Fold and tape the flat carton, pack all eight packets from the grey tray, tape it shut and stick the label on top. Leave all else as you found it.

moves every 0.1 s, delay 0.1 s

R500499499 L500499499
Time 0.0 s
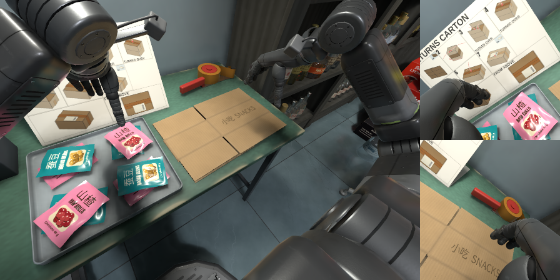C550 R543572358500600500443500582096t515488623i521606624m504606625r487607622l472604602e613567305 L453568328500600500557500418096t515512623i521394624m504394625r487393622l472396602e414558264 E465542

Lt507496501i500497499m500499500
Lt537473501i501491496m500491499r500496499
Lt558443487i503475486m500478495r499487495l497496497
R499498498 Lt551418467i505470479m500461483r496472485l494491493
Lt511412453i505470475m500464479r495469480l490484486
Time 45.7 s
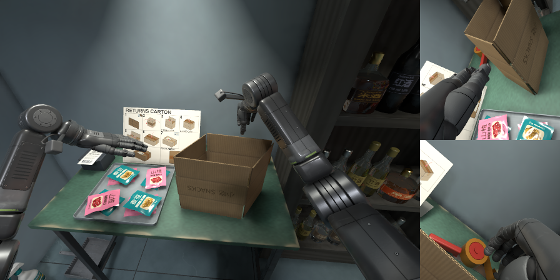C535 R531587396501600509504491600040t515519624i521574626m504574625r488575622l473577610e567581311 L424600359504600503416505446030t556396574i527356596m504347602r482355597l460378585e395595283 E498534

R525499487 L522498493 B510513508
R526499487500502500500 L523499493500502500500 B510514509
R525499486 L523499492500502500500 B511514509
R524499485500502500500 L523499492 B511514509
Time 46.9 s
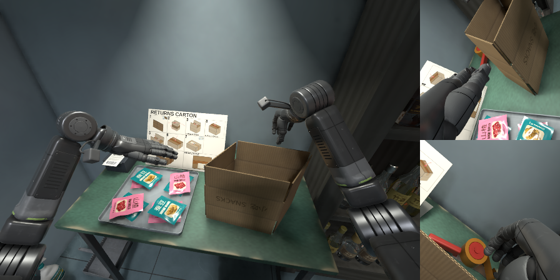C535 R560587381501600509512491599040t515519624i521574626m504574625r488575622l473577610e589590300 L451600351505600503412505452030t556396574i527356596m504347602r482355597l460378585e403601286 E498534

R518499488500502500500 L517499493500501500500 B508510506
R517499488 L516499493500502500500 B507510506
R514499490 L514499494 B507509506
R512499491500501500500 L511498495 B506508505
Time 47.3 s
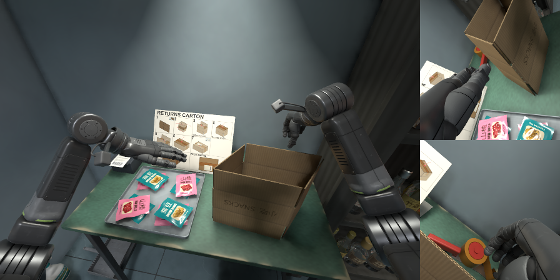C535 R567587376501600509513491599040t515519624i521574626m504574625r488575622l473577610e595592296 L458600349505600502411505454030t556396574i527356596m504347602r482355597l460378585e405602286 E498534

R511499492 L510498496500501500500 B505507504
R510499493 L509499496 B504506504
R508498494500501500500 L508499496 B504505503
R506499495 L505499496e505503501 B503503502
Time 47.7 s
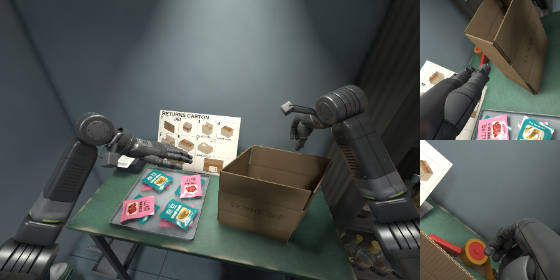C535 R572587373501600509514491599040t515519624i521574626m504574625r488575622l473577610e598592294 L462600347505600502411505455030t556396574i527356596m504347602r482355597l460378585e407602287 E498534

R504499496 L503499498 B502502501
L502499498
hold
hold
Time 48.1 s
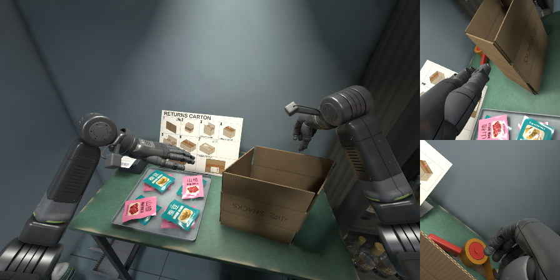C535 R574587372501600509515491598040t515519624i521574626m504574625r488575622l473577610e599593293 L464600347505600502411505455030t556396574i527356596m504347602r482355597l460378585e408603288 E498534

hold
hold
hold
R500498499e500501502 L500498499e500501502
Re499503504 Le501503505
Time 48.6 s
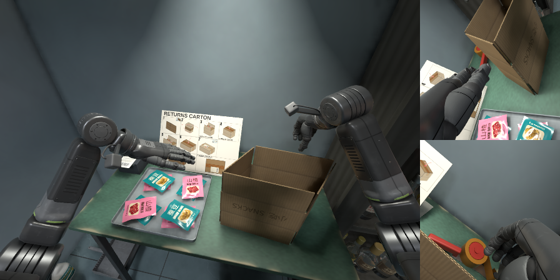C535 R574587372501600509515491598040t515519624i521574626m504574625r488575622l473577610e599593293 L464600347505600502411505455030t556396574i527356596m504347602r482355597l460378585e408603288 E498534

R500498498e499505507 Le501506507
R499497499e499507509 L499497499e501508510
R499497499e498508511 Le501509511
Re498509511 Le501510512
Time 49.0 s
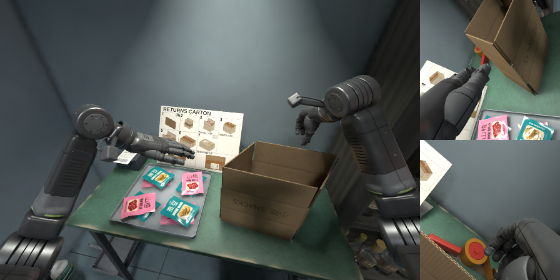C536 R574580370501600509515491598040t515519624i521574626m504574625r488575622l473577610e599589294 L464593345505600502411505455030t556396574i527356596m504347602r482355597l460378585e409600290 E498534

Re498509511 Le501510512
Re499508511 L500499499e501510512
R500499499e499507509 Le501508511
Re499506507 L500499499e501507508
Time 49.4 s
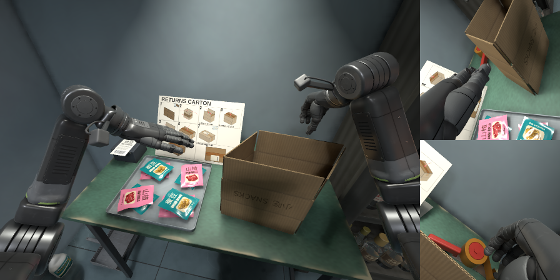C537 R574572367501600509515491598040t515519624i521574626m504574625r488575622l473577610e598584295 L464586342505600502411505455030t556396574i527356596m504347602r482355597l460378585e409595290 E498534

R500500499 L499500498e501505505
R499499499 L499500498
hold
hold
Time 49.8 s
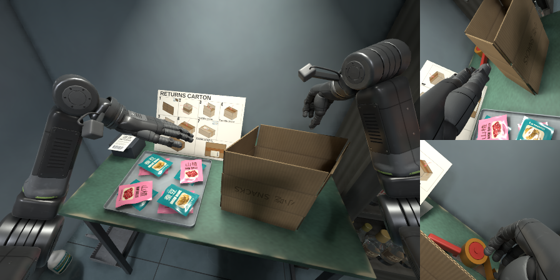C538 R574569366501600509515491598040t515519624i521574626m504574625r488575622l473577610e598582296 L464582341505600502411505455030t556396574i527356596m504347602r482355597l460378585e409594291 E498534

hold
E499500
E484501
E456502
L500499499 E426503
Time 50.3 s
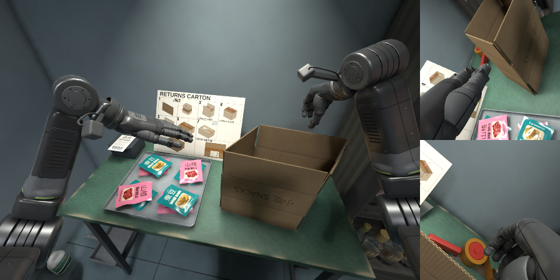C538 R572569367501600509514491599040t515519624i521574626m504574625r488575622l473577610e597582297 L463582340505600502411505454030t556396574i527356596m504347602r482355597l460378585e409594290 E498534

E409504
E414504
E440503
hold
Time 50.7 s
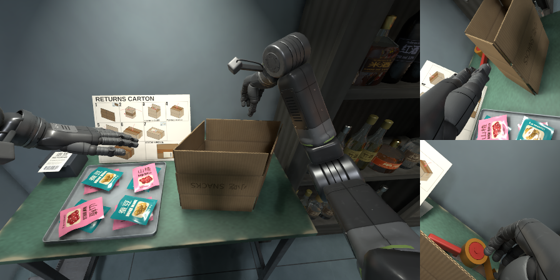C538 R525569383498600509482491598040t515519624i521574626m504574625r488575622l473577610e571582324 L429582323504600504430505428030t556396574i527356596m504347602r482355597l460378585e394593259 E479535

hold
hold
hold
hold
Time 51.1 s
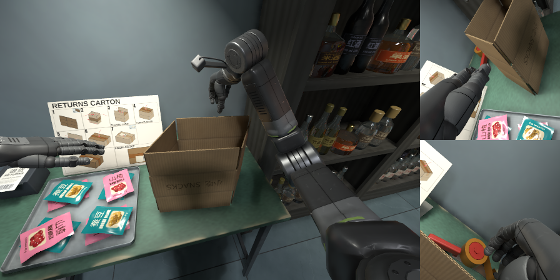C538 R507569385497600509471491595040t515519624i521574626m504574625r488575622l473577610e559582332 L419582315503600504439505421030t556396574i527356596m504347602r482355597l460378585e391593247 E473535

hold
R504498496503493500500t500497500i500502500m500503500r500502500l500502500 L503498503500501500500
R509498493505485501500t500492500i500508500m500508500r500508500l500507500 L507497508499503501500e499491506
R512498492506482501500t500487500i500513500m500513500r500513500l500513499 L510496510499504501500e498487508
R512498492506481501500t500483500i500517500m500516500r500517500l500514498 L509496511500504501500e498488507
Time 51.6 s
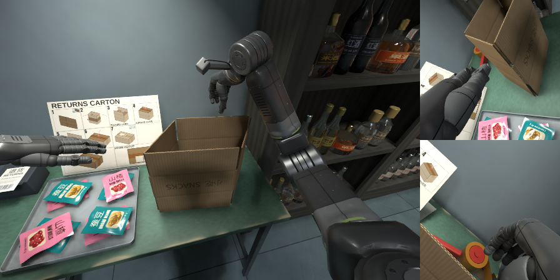C538 R509569384496599512462488592046t515517624i521577626m504577625r488577622l473580610e563583331 L420582316503600503437504422030t556396574i527356596m504347602r482355597l460378585e391592248 E473535

R511498492506481501500t500482500i500517500m500518500r500518500l500514496 L508497510500504501500e500490508
R510498492506481502500t500482499i500514500m500518500r500518500l500513494 L508497510499504501500e501489508
R510498493506482502500t500487499i500510499m500514500r500510500 L509497510499503501500e501488508
R511497493506482501500i500507498r500507500l499507496 L509497510500503501500e501489508
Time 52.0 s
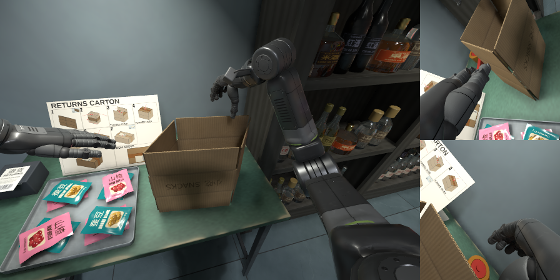C538 R513568381490598519440479577088t515495624i521599626m504599625r488600622l473597606e571587327 L424581321501600502433502426030t556396574i527356596m504347602r482355597l460378585e391587251 E473535

R511498492505482501500 L508497510500503501500
R510498492505482501500t500499500 L508496510500504500500
R510498493506481501500 L508496510499504500500
R511498493506481501500 L508497510499504501500
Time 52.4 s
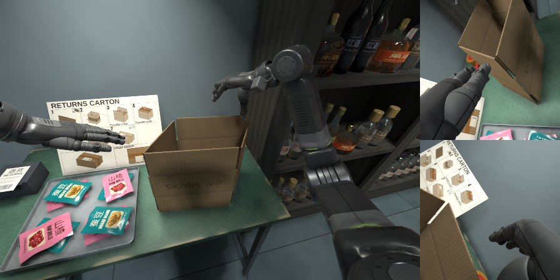C538 R517568379483596523423473557096t515488623i521601626m504606625r488607622l472601604e577589324 L427580326500600501429501429030t556396574i527356596m504347602r482355597l460378585e392583255 E473535

R511497493506482501500 L508497510499503501500
R511498493506482501500 L508497510500503501500
R510498492506481501500 L508496510500504501500
R510498492505481501500 L508497509500504501500
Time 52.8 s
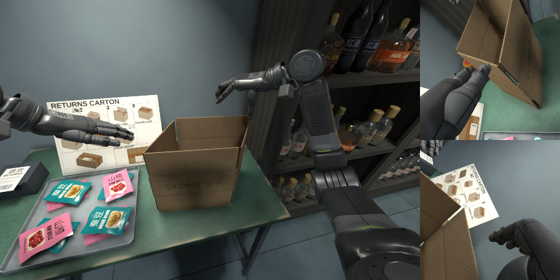C538 R521567377475593526411468532096t515488623i521601626m504606625r488607622l472601604e581591321 L430579330499600499426499433030t556396574i527356596m504347602r482355597l460378585e395580260 E473535

R510498493505482501500 L508496510500504501500
R510498493506482501500 L508497510499503501500
R510498493506482501500 L508496510499503501500
R510498494506483501500 L508497509500503500500e505488508
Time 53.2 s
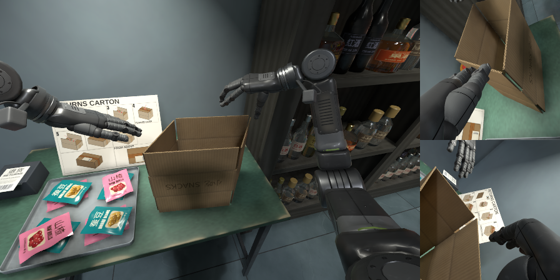C538 R526567374466590526407464502096t515488623i521601626m504606625r488607622l472601604e582591320 L434578335497600498422497437030t556396574i527356596m504347602r482355597l460378585e400575266 E473535

R506498495503489500500 L505498505500502500500
R502498497501495500500
L499499498
hold
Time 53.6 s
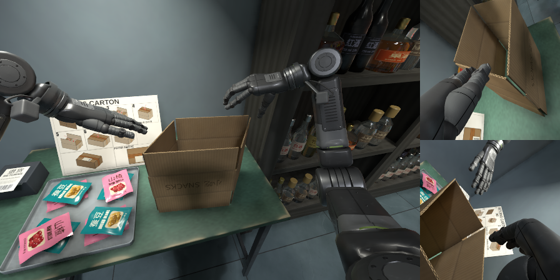C538 R528566373462589525408464488096t515488623i521601626m504606625r488607622l472601604e582590321 L436577337497600497421496439030t556396574i527356596m504347602r482355597l460378585e400573266 E473535

hold
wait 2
R498499498 L498499498
L498499497
hold
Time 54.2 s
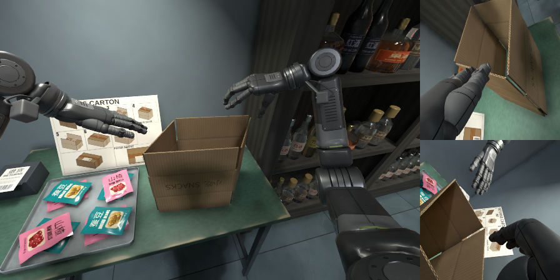C538 R528566373462589525408464488096t515488623i521601626m504606625r488607622l472601604e582590321 L436577337497600498421496439030t556396574i527356596m504347602r482355597l460378585e400573266 E473535

R499498498
hold
hold
R500518499 L500516500
R499535499 L502531500501501500500
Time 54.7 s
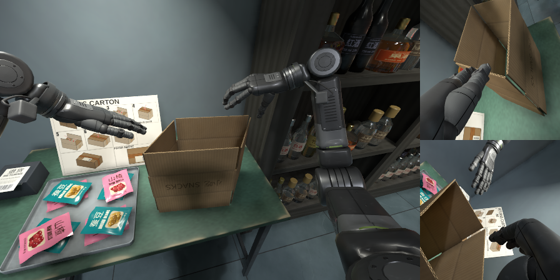C538 R527569373462589525408464488096t515488623i521601626m504606625r488607622l472601604e583592320 L436579337497600498421497439030t556396574i527356596m504347602r482355597l460378585e400575266 E473535

R494537499 L507533501
R488524498 L513521501
R483510496 L517510501e504501503
R478503495e487506502 L520502501499500501500e502492505
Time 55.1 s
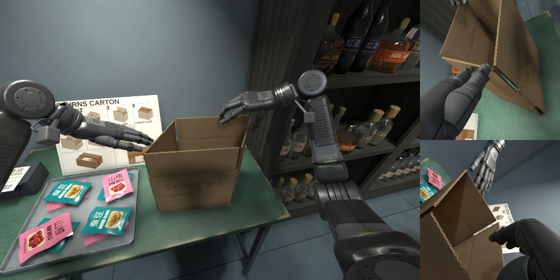C538 R524580372462589525408464488096t515488623i521601626m504606625r488607622l472601604e582598316 L439589338497600498420497440030t556396574i527356597m504347602r482355597l460378585e401581264 E473535

R475500495 L521496501498500503500e505486509
R474501496 L521495501497500504500e507484511
R475502496t501503501 L520496501496500505500e508482511
R475504495t502506502 L521498501496500505500e510483512
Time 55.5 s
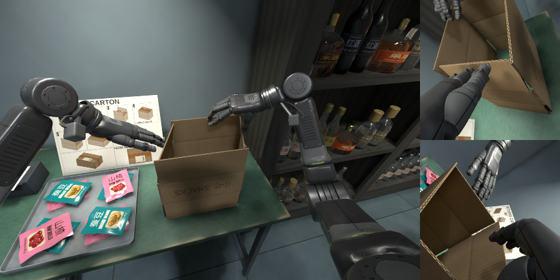C538 R514581371462589525407464488096t513482621i521601626m504606625r488607622l472601604e576600317 L448589339492599494421490440029t556396574i525358599m504347602r482355597l460378585e403574268 E473535

R474507495500500500500t503508503 L523501502495501506500i502498497
R475510495t503511505 L523504502495501507500i503497497m500501501
R483507497t504512505 L516504501i503497497m501501501
R492503497t503513505 Li501499499m502500501
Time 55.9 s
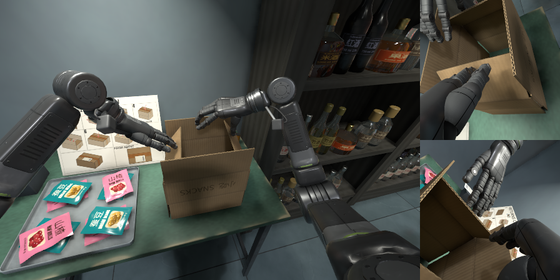C538 R505584370463590525407465488096t514483621i521601626m504606625r488607622l472601604e572603317 L456589340484598489422480441029t556396574i528355595m502349604r482355597l460378585e409570273 E473535

Rt503512504 Li499501501m504499500
Rt503512504 Lm504498499
Rt503512503 L500500498499501501500i499501501m505496496
Lm505497496
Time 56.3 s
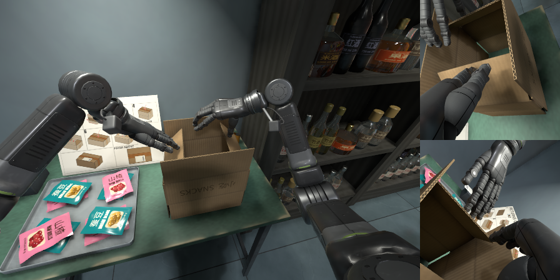C538 R505584370463589525407465488096t515486623i521601626m504606625r488607622l472601604e572603317 L456589340484598489422481440028t556396574i527356596m502350605r482355597l460378585e409570273 E473535

Lm505495494
Lm505497496
Lm505496495
hold
Lm505497496
hold
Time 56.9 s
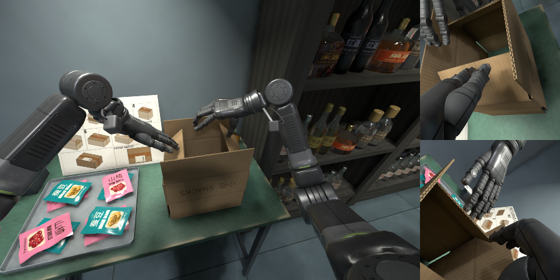C538 R505584370463589525407465488096t515489623i521601626m504606625r488607622l472601604e572603317 L456590340484598488422480440030t556396574i527357597m504347602r482355597l460378585e409570273 E473535

Rt502507503
Lm504497497
Rt502507502
Rt502506502
R497502499 L501501498m503499498
